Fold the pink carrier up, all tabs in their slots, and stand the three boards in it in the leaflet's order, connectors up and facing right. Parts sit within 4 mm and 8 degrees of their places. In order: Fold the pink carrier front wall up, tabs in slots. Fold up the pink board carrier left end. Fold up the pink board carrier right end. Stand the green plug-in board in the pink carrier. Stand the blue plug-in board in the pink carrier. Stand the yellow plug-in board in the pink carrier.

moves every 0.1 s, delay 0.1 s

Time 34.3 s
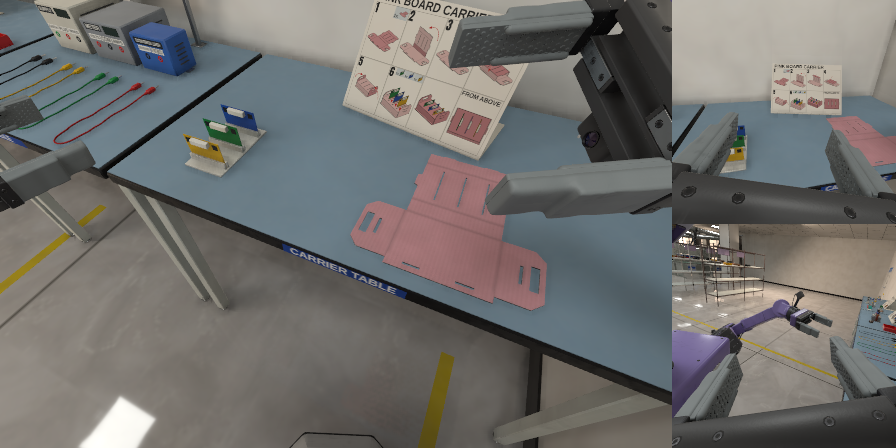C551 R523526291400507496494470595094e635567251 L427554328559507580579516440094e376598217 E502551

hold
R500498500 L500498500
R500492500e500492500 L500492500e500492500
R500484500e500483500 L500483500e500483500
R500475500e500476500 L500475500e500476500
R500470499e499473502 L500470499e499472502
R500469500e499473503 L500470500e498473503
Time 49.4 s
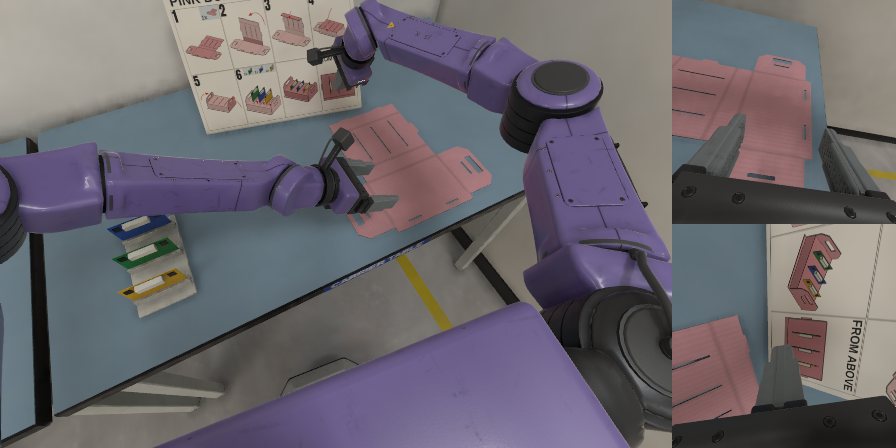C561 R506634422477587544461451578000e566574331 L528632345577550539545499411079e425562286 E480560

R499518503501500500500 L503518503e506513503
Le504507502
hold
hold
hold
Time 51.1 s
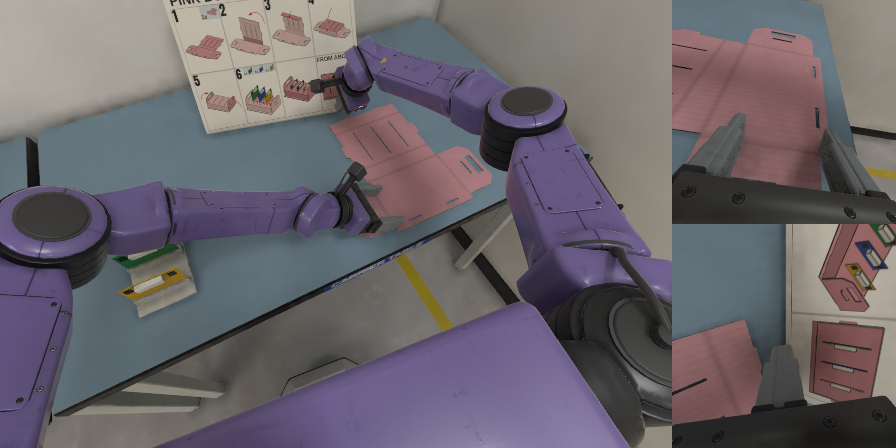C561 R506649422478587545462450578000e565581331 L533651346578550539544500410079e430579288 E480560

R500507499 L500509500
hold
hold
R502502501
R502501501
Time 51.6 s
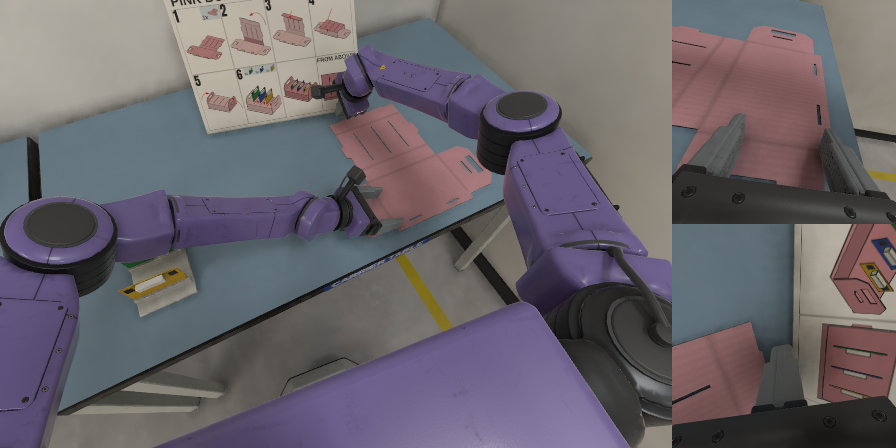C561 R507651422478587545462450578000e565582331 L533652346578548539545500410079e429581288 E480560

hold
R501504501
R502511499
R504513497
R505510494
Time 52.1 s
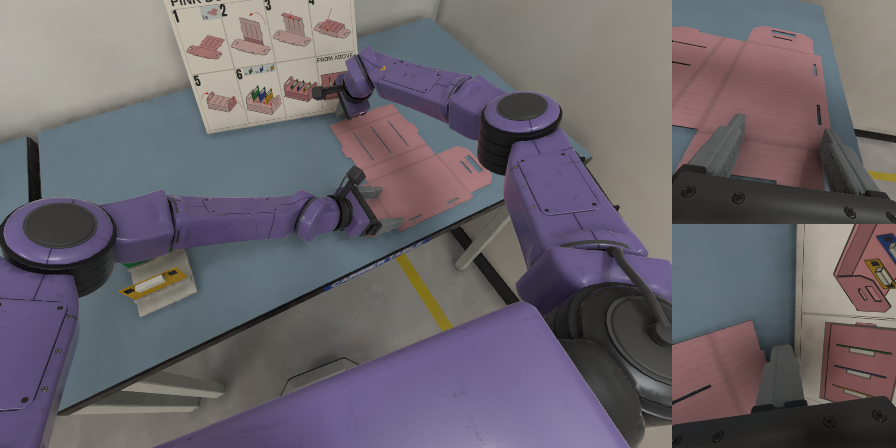C561 R507653422478587545462450578000e566583331 L533652346579548539545500410079e429581288 E480560

R504502494
R504499495
R503495496
R503489496
R503478494 L500508501499500503500
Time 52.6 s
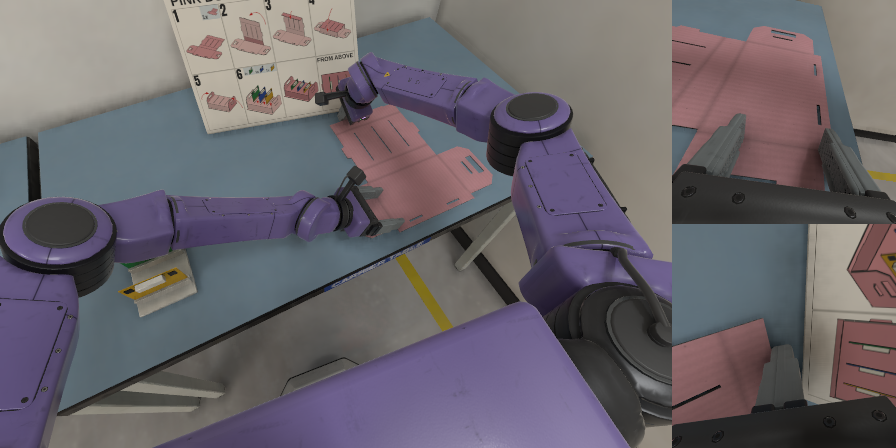C561 R509653420478586546462449577000e570581331 L534652346579548539544500410079e429581288 E480560

R505464490
R507454484
R510451478
R513454473496500499500
R515458468493500498500
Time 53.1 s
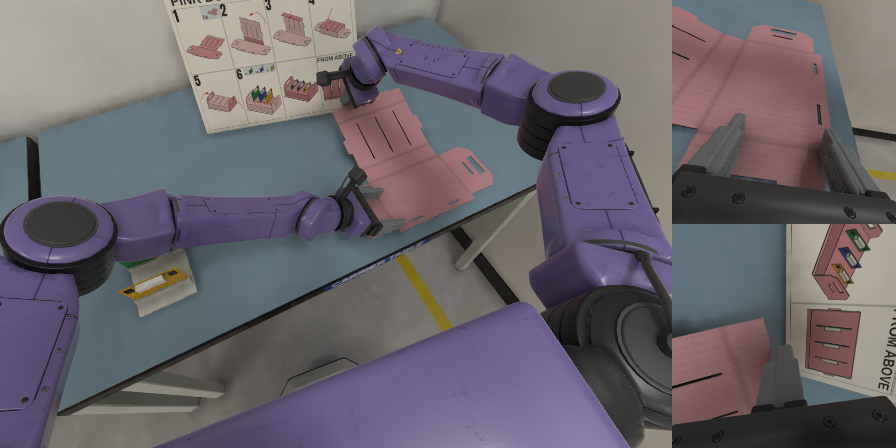C561 R511636417478586547462448577000e578572330 L534652346578549538544500410079e430581288 E480560

R518463463492500497500
R519467459491500497500
R521473456491500497500
R522478453492500497500e532489482
R518481462492500497500e523492486
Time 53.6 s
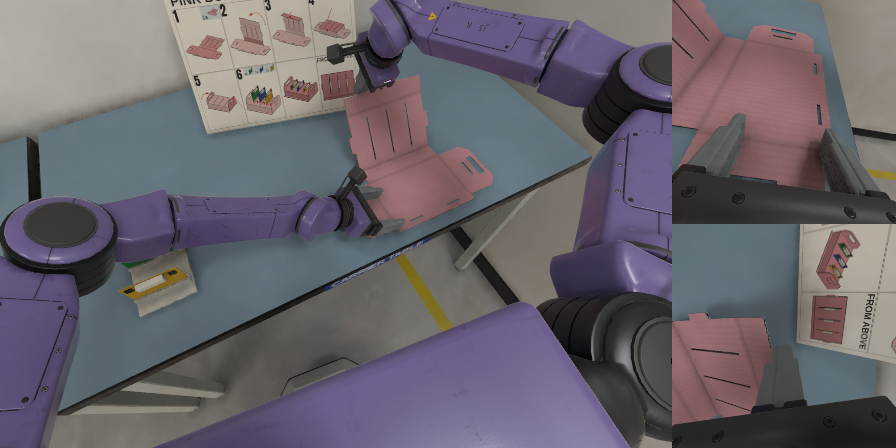C561 R518617401481589540460455580000e591561324 L534652346578549538544500410079e430581288 E480560

R510482478490500496500
R501483498488500495530
R494483512487500494500
R491491519488500494540
R490502520490500495540 L498508502
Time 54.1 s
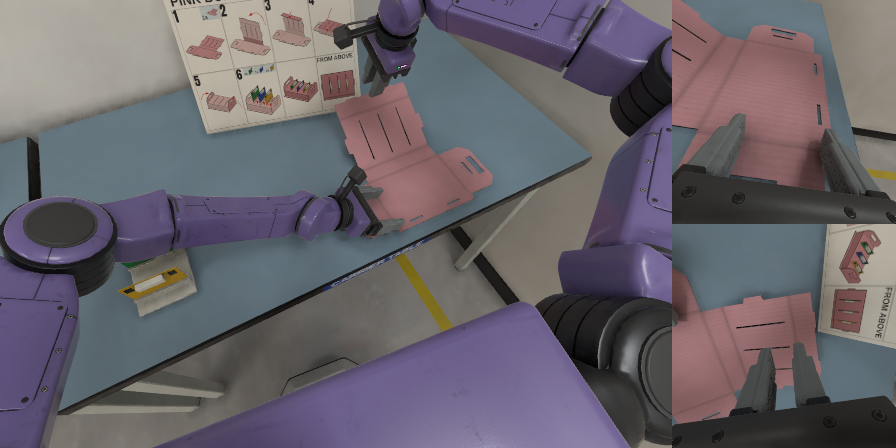C561 R521608394488596525458472586044e588555324 L534652346578549538544500410079e430581288 E480560

R493509515493500497500
R496507509
hold
hold
hold
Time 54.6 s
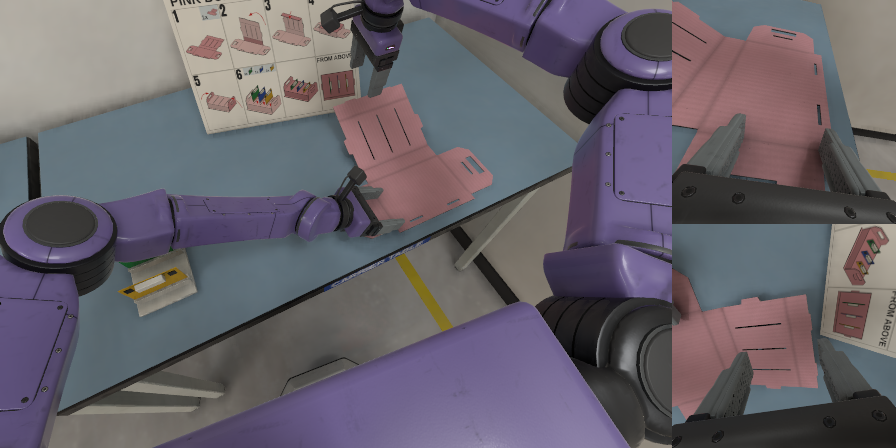C561 R519609398491598518457480588070e580555327 L534652346578549539544500410079e429581288 E480560

hold
R500502502
R501503503
R501503504
hold
hold
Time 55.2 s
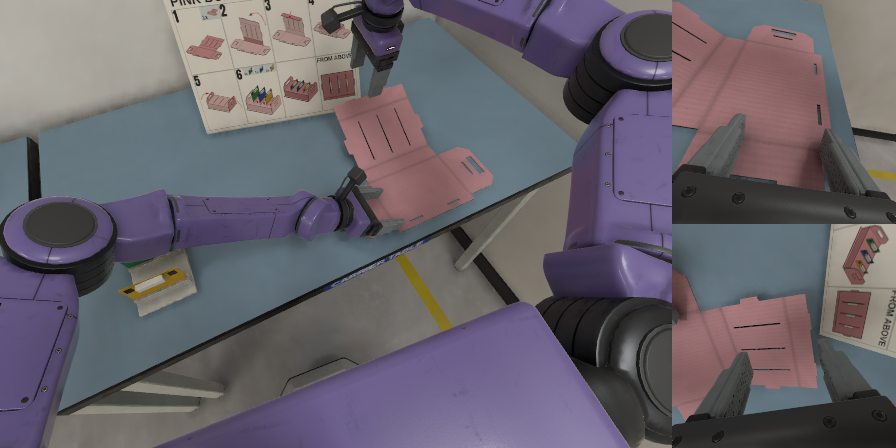C561 R519610399491598518457480588070e580556327 L534652346578549539544500410079e429581288 E480560

hold
R496516506496499506509
R492531510492498512518
R490542514490496516500
R490544515490496517506
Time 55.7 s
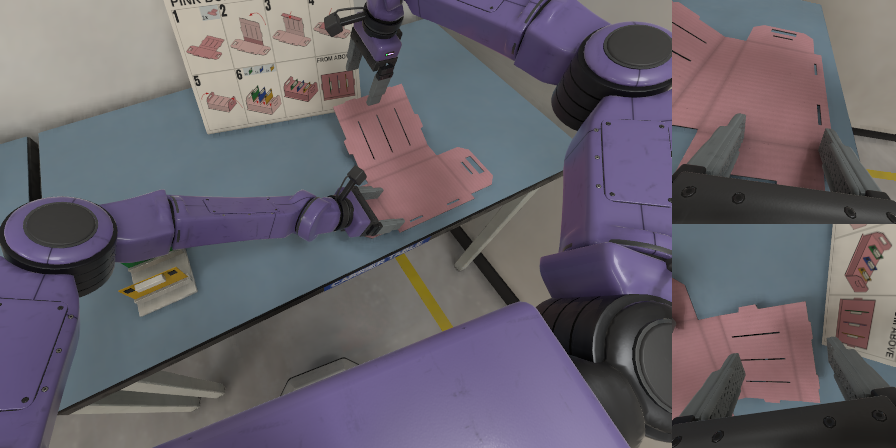C561 R517616400482598512457482588088e579559328 L534652346578549539544500410079e429581288 E480560

R491545514491497516500
R491547513492498514500
R493552510495498509500
R496553506497499504492
R500538501
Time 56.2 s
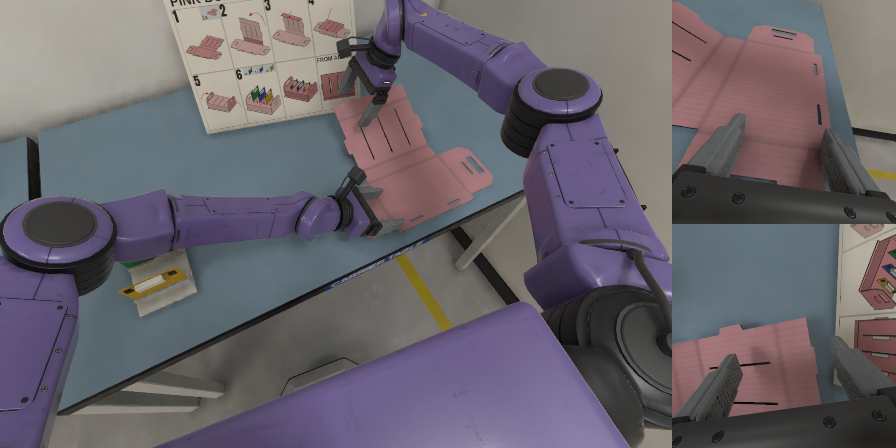C561 R513639405463593498456484589087e569576331 L534652346578549539544500410079e429581288 E480560

R503515496
R506486491498500499500
R508467486496500498491
R510457482493500496500
R512457478492500496469 L499508502
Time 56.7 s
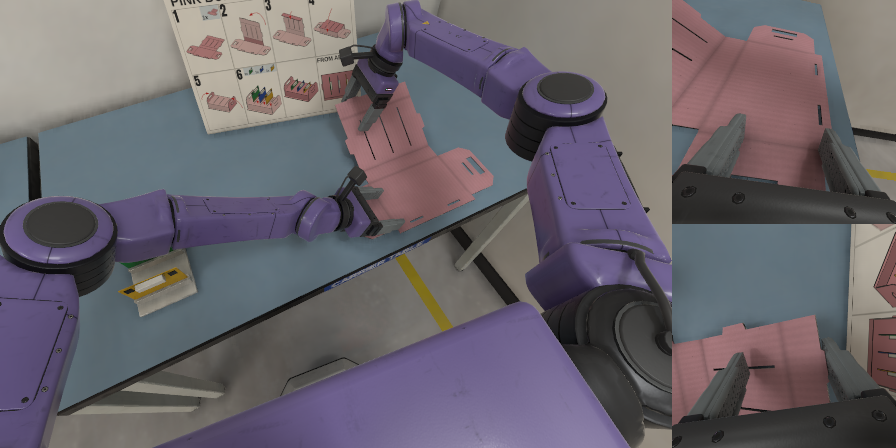C561 R516634401465593495456488589077e575572331 L534652346578549539544500410079e429581288 E480560

R514458474491500496500
R517468468490500496466
R515478473493500497500
R511494480
R506501490
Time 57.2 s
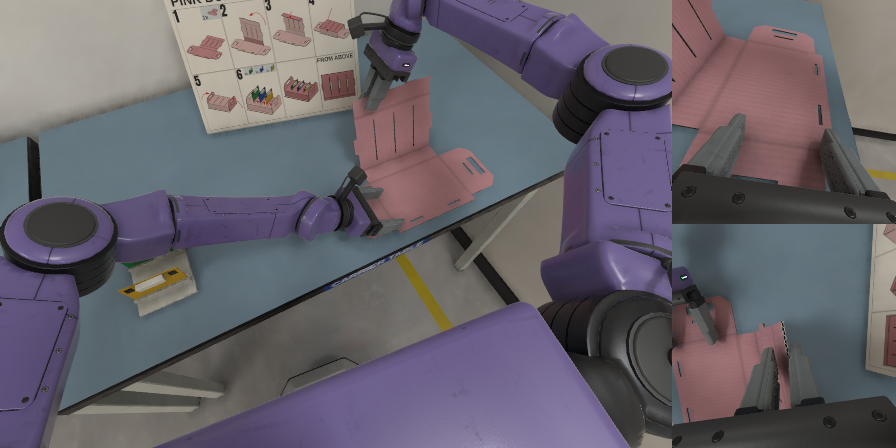C561 R521619390469594486456498590016e583564328 L534652346578549538544500410079e429581288 E480560

hold
R502504500
R501504501499500500484
L498508502
hold
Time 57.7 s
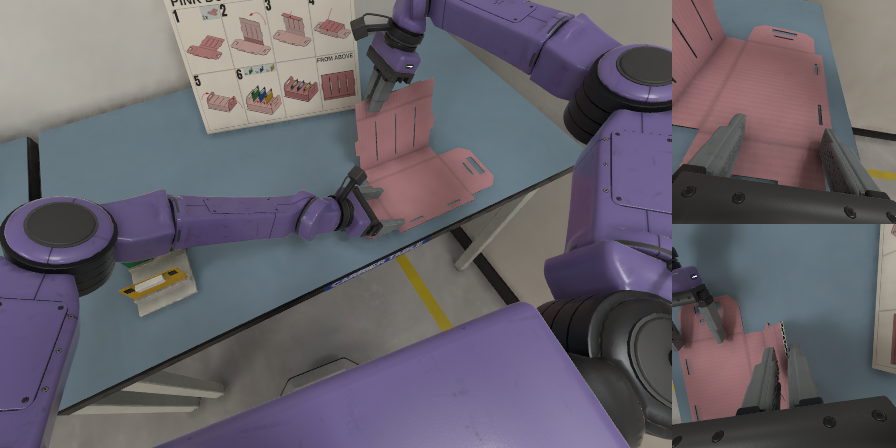C561 R522619388469594485456499590003e586564327 L534652346578549538544500410079e430581288 E480560

hold
R500505502
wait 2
R507490489503500501500
R514477475506500503500
R521472461509500504500
